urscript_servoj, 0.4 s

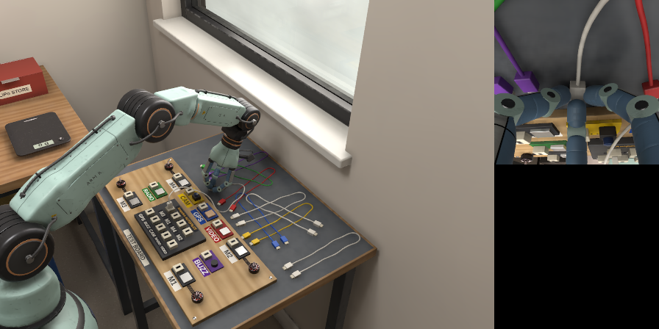R joints 7 54 56 11 84 140, 540 -25 18, -36 21 -91, -83 -52 21, 7, tips 0 -15 146, 13 9 146, -4 3 145. Torso joints 228. Base. Camera -279 -744 934, 64 46 -61, 58 -81 0
servoj([0.1182, 0.9378, 0.9826, 0.1896, 1.4581, 2.4381])
rq_move(242)
set_thumb([0.000, -0.015, 0.146])
set_index([0.013, 0.009, 0.146])
set_middle([-0.004, 0.003, 0.145])
set_torso([0.228])
set_base([0.000, 0.000, 0.0000])

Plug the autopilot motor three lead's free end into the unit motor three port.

servoj([0.1181, 0.9383, 0.9839, 0.1886, 1.4556, 2.4388])
rq_move(227)
set_thumb([0.000, -0.019, 0.146])
set_index([0.017, 0.011, 0.147])
set_middle([-0.008, 0.005, 0.145])
